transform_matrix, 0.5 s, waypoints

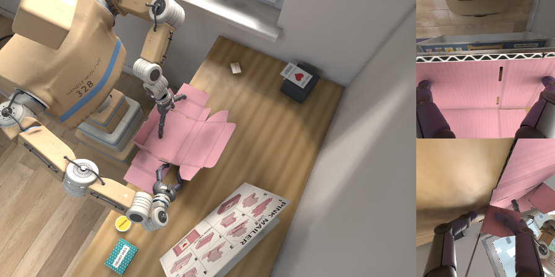R 506 -159 28, -23 82 -52, -90 1 43, 32, tips 0 -25 146, 0 24 147. L 393 48 -4, 20 -1 -98, 1 100 -1, 126, tips 0 102 126, 0 -102 128. Base. Camera 755 -367 1152, -15 32 -93, 89 45 1
right matrix: -0.357 -0.904 -0.235 0.506 -0.573 0.014 0.819 -0.159 -0.737 0.427 -0.523 0.028; gripper: 0.032; thumb: 0.000 -0.025 0.146; index: 0.000 0.024 0.147
left matrix: -0.979 0.012 0.203 0.393 0.010 1.000 -0.010 0.048 -0.203 -0.008 -0.979 -0.004; gripper: 0.126; thumb: 0.000 0.102 0.126; index: 0.000 -0.102 0.128
base: 0.000 0.000 0.000

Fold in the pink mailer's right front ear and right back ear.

right matrix: -0.272 -0.950 -0.152 0.479 -0.536 0.019 0.844 -0.117 -0.799 0.311 -0.514 0.033; gripper: 0.033; index: 0.000 0.025 0.147
left matrix: -0.980 0.007 0.201 0.393 0.007 1.000 -0.002 0.049 -0.201 -0.001 -0.980 -0.010; thumb: 0.000 0.096 0.130; index: 0.000 -0.094 0.135
